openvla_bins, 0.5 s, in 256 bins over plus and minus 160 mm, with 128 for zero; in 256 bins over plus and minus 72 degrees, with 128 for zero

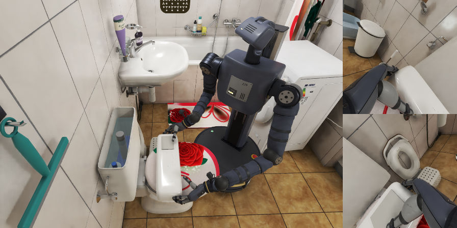R -21 157 1301, -54 82 -20, -55 -16 82, 96, tips 15 -13 123, 21 110 123, 4 112 123, -12 110 120, -28 104 102. L 47 399 1056, -78 -11 61, 48 -74 48, 96, tips 15 12 123, 21 -110 122, 4 -112 124, -13 -110 121, -28 -104 102. Camera 1507, 1 -74 -67

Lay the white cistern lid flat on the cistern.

112 105 72 128 121 126 246 128 128 128 128 125 129 128 124 129 128 125 128 128 128 128 128 102 76 128 121 126 242 128 128 128 129 131 129 128 132 128 129 130 128 128 128 128
